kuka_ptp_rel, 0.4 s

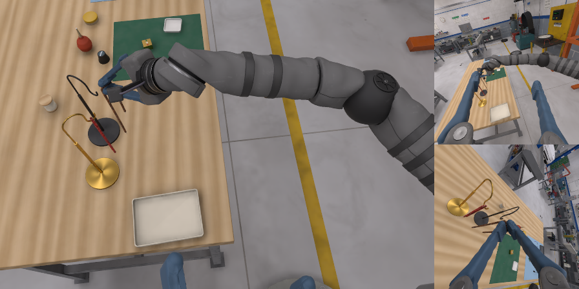R joints 94 8 -81 59 -132 59 -55, 819 62 1165, 73 37 -57, 64 -6 77, 2. L joints 97 49 -15 139 -121 114 -6, 328 139 1423, 71 -64 -29, -70 -62 -36, 124. Camera 316 167 1791, 34 -27 -90, -66 -75 -3

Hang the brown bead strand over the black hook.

R: PTP_REL {A1 -0.12, A2 -3.03, A3 0.61, A4 -5.91, A5 1.85, A6 -1.35, A7 -3.14}
R: GRIP(0.3)
